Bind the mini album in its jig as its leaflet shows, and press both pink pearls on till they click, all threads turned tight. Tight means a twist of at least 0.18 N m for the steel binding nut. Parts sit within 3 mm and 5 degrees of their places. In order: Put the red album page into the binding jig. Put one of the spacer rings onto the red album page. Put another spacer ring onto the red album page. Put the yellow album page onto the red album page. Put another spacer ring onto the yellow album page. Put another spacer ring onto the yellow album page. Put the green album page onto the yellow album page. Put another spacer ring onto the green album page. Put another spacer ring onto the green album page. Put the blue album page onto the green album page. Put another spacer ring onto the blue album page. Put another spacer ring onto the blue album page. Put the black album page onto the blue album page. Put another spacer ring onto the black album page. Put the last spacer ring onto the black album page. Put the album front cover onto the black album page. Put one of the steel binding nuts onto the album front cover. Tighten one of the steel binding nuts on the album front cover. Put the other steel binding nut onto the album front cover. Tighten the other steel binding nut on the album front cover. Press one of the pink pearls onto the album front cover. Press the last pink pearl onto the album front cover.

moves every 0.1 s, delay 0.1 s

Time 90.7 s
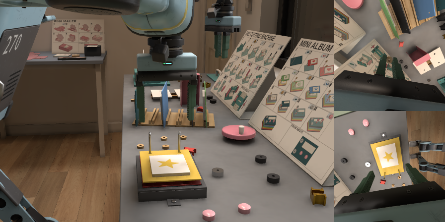C515 R498552423500600500401500489087e479488348 L543538544500600501435500576017e470472562

R498500471 L480513446499529500500e503495494
R498500471 L480513446499529500500
R498500471 L480513446500529501500
R498500471 L480513446500529501500
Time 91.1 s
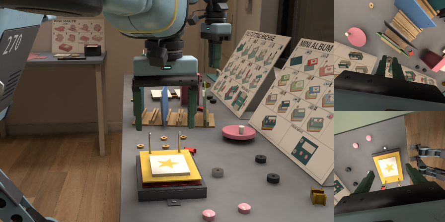C515 R497552410500600500401500489087e471488338 L534543521500600500474500597017e471470560

R499500471 L480513446500528500500
R499500471e479497481 L480512446499528500500
R498500470e478495482 L480512446499529500500
R498500471e477499482 L480513446500529500500
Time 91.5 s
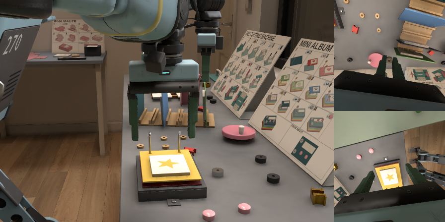C515 R497552398500600500401500489087e462488329 L525548497500600500517500599017e475472551

R498500471 L480512446500528500500
R498500471 L480513447500528500500
R499499471 L480513446500529500500e510508461
R499500471 L480512446500528500500e508508459
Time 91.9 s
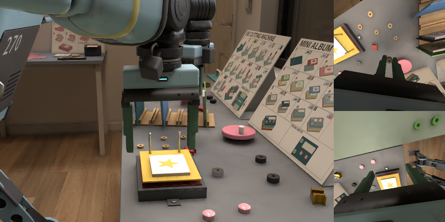C515 R496552385500600500401500489087e451488322 L516554474500600500558500582017e480475537

R498501471 L480512447500528500500e506511459
R498500472 L481512450499527500500e504512460
R499500478 L485509459499522500500
R499500485 L489506471500515500500
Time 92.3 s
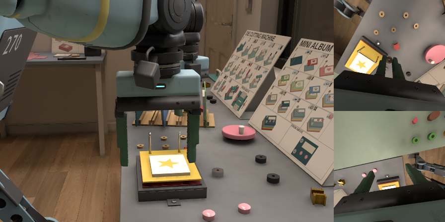C515 R495552372500600501401500489087e442488317 L507559451500600500586500550017e483479519

R500500492499500501500 L494504485500508500500
hold
hold
hold
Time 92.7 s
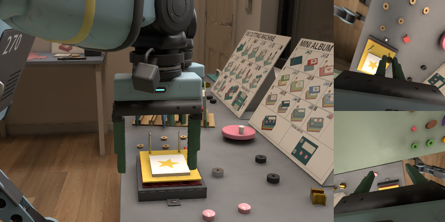C515 R495552368500600500401500489087e439488316 L504561443500600500593500537017e483481512

hold
hold
hold
L503503496
L505506492
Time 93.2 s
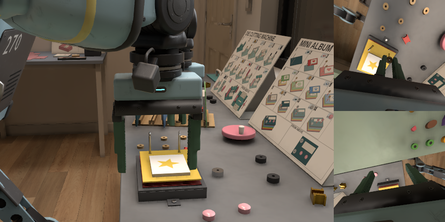C515 R495552368500600500401500489087e439488316 L504561443500600500593500537017e483481512

L503506493
L501505497
L501506500
L500508501
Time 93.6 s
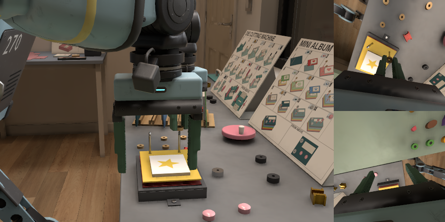C515 R495552368500600500401499489087e439488316 L506563440500600500593500537017e483484509

L500515500
L500523500
L500526500
L500523500
